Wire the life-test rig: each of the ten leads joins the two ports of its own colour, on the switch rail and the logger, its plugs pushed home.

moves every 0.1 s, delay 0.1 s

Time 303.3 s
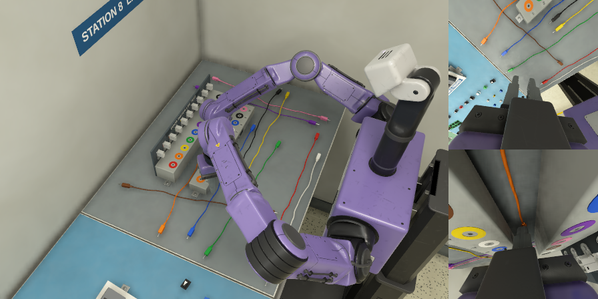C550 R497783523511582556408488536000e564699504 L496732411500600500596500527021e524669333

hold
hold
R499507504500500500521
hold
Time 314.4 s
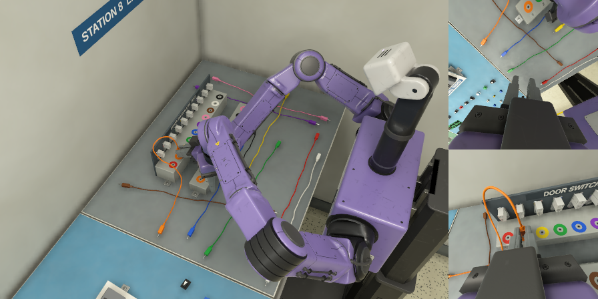C550 R461766472424556535541500591011e561688491 L496732412500600500596500527021e524669333

R500518500
R500518500
R500517500
R500514500
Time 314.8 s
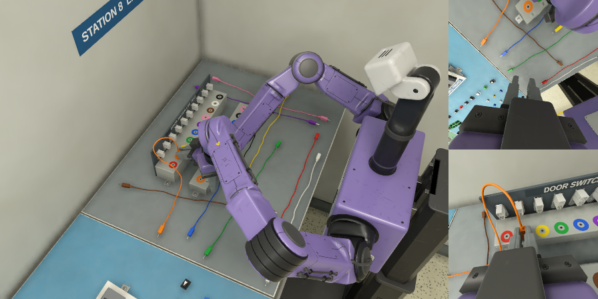C550 R461768472423554535541500591011e560690490 L496732412500600500596500527021e524669333

R500511500
R499506500
R499502500
R500499500
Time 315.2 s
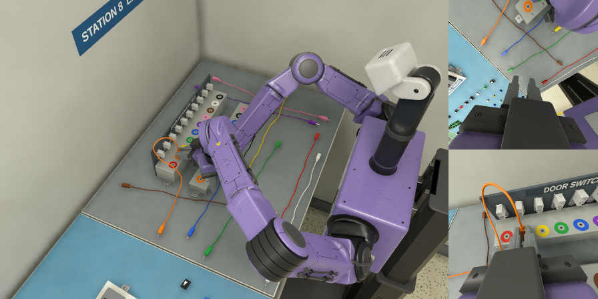C550 R461768472423553535541500591011e560690490 L496732412500600500596500527021e524669333

R500498500
hold
hold
hold
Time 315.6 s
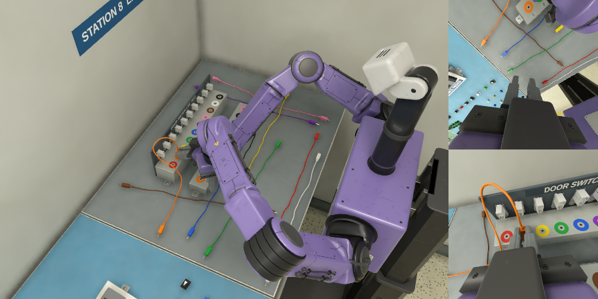C550 R461768472425556534541500591011e561689490 L495733412500600500596500527021e524669333

R500498500500500500510
hold
hold
hold
